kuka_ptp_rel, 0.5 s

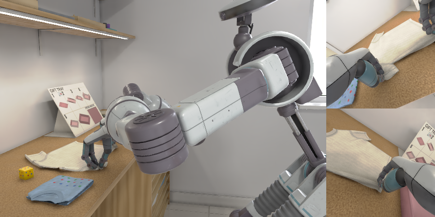R joints 63 23 -33 115 14 -105 47, 716 -110 37, -5 1 -100, 98 -19 -5, 0, tips 22 61 150, 30 73 153, 6 59 152. L joints 95 50 -80 121 36 -77 73, 688 131 20, 0 -1 -100, -100 2 0, 0, tips 22 -51 151, 29 -70 153, 6 -68 152. Torso joints 391. Base. Camera 281 1144 428, 15 -97 -17, -99 -15 0

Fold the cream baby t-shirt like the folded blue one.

R: PTP_REL {A1 0.39, A2 -0.12, A3 0.14, A4 -0.27, A5 0.17, A6 -0.16, A7 -0.19}
L: PTP_REL {A1 2.48, A2 -0.97, A3 1.44, A4 -1.36, A5 4.71, A6 -2.01, A7 -2.34}
L: SET_thumb({thumb_x 0.5, thumb_y -4.9, thumb_z -1.8})
L: SET_index({index_x -0.3, index_y 4.0, index_z -1.1})
L: SET_middle({middle_x -0.1, middle_y 2.3, middle_z -0.4})
